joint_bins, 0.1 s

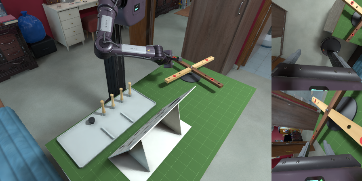R joints 33 55 -57 103 -45 19 103, 426 -55 134, 3 87 -49, 32 -48 -82, 46. L joints 14 120 -2 123 -84 31 120, 338 405 360, 0 0 -100, 0 -100 0, 110. Torso joints 860. Base. Camera 711 -1063 761, -37 65 -67, 87 49 0

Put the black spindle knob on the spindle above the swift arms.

139 126 124 128 113 126 123 107 128 128 128 128 128 128 128 255 128 128 128 128
